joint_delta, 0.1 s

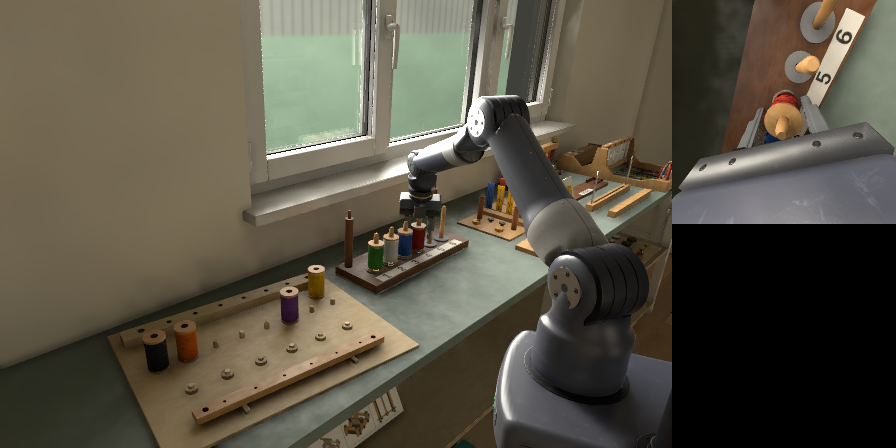R joints 49 62 51 -6 57 29, 468 -495 85, 4 -18 -98, -97 -26 0, 49. Torso joints 455. Base. Camera 160 793 649, 37 -85 -38, -91 -40 1

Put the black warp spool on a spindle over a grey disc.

R500491500501509499500
